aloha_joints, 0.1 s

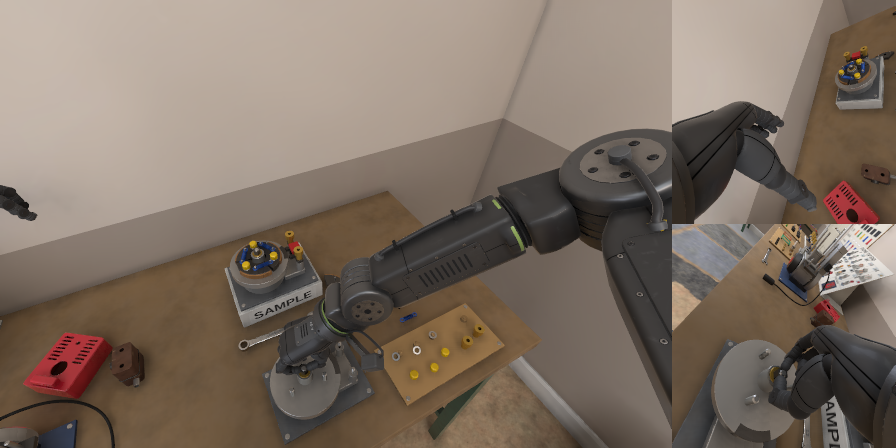R joints 100 19 -127 115 94 -19 -13, 351 46 84, -1 0 -100, -16 99 0, 2, tips 15 28 90, 16 49 92, 5 37 55, -8 34 49, -18 33 44. L joints 140 97 -114 112 96 -79 -1, 422 426 332, 0 0 -100, -95 32 0, 81, tips 13 10 103, 18 -89 104, 3 -90 105, -11 -90 102, -24 -88 86. Torso joints 736. Base. Camera 136 -1 611, 73 -2 -68, -3 -100 0
[2.440, 1.689, -1.988, 1.952, 1.668, -1.371, -0.015, 1.00, 0.013, 0.010, 0.103, 0.018, -0.089, 0.104, 0.003, -0.090, 0.105, -0.011, -0.090, 0.102, -0.024, -0.088, 0.086, 1.738, 0.337, -2.217, 2.000, 1.638, -0.328, -0.232, 0.03, 0.015, 0.028, 0.090, 0.016, 0.049, 0.092, 0.005, 0.037, 0.055, -0.008, 0.034, 0.049, -0.018, 0.033, 0.044, 0.736, 0.000, 0.000, 0.000]

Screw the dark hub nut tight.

[2.445, 1.682, -1.982, 1.947, 1.674, -1.381, -0.013, 1.00, 0.013, 0.010, 0.103, 0.018, -0.089, 0.104, 0.003, -0.090, 0.105, -0.011, -0.090, 0.102, -0.024, -0.088, 0.086, 1.736, 0.357, -2.202, 2.044, 1.381, -0.344, 0.091, 0.00, 0.017, 0.048, 0.078, 0.019, 0.030, 0.078, 0.005, 0.038, 0.053, -0.008, 0.035, 0.047, -0.018, 0.034, 0.043, 0.731, 0.000, 0.000, 0.000]
